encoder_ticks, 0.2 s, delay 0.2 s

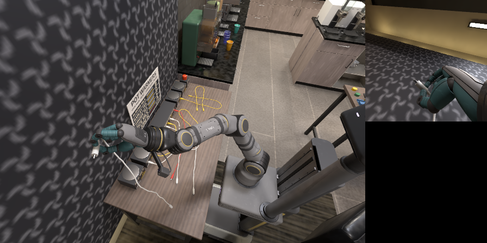R joints 14 36 88 64 -163 24 115, 533 354 1545, 80 59 -9, 8 4 100, 1, tips 15 29 90, 16 47 91, 6 38 52. Torso joints 592. Base. Camera 303 478 1850, 18 -62 -76, -95 -31 3
2203,2458,3054,2772,192,2321,3353,1,15,29,90,16,47,91,6,38,52,592,0,0,2048

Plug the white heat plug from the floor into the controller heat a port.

2203,2458,3054,2772,192,2321,3352,0,15,45,82,20,31,79,6,38,52,592,0,0,2048
